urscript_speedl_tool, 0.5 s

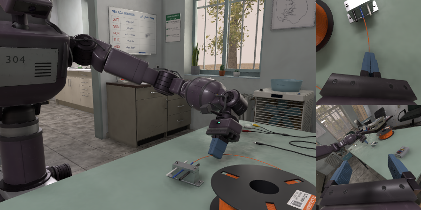R -415 92 461, 98 7 18, 15 33 -93, 94. L 171 275 672, -41 79 -46, -43 28 86, 0. Camera 307, 0 19 98, 100 0 0

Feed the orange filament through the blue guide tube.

speedl(in_tool([0.000, 0.000, 0.000, 0.00, 0.00, 0.00]), a=5) # right
rq_move(0) # right
speedl(in_tool([0.064, -0.008, 0.039, 0.19, -0.15, -0.29]), a=5) # left
rq_move(255) # left
